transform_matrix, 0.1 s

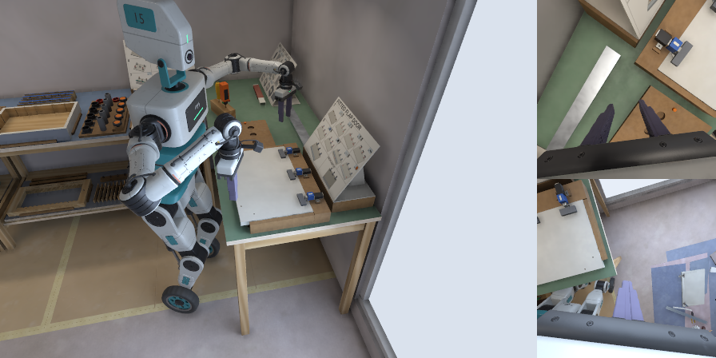R 379 -340 279, 0 0 -100, 0 -100 0, 0. L 430 453 137, 0 0 -100, -42 -91 0, 57. Base. Camera 638 -1118 1028, -14 76 -64, 98 19 1
right matrix: 1.000 0.000 0.002 0.379 0.000 -1.000 -0.003 -0.340 0.002 0.003 -1.000 0.279; gripper: 0.000
left matrix: 0.909 -0.416 0.001 0.430 -0.416 -0.909 -0.001 0.453 0.001 0.001 -1.000 0.137; gripper: 0.057
base: 0.000 0.000 0.000

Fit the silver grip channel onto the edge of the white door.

left matrix: 0.837 -0.548 0.001 0.441 -0.548 -0.837 -0.001 0.489 0.002 0.001 -1.000 0.126; gripper: 0.081
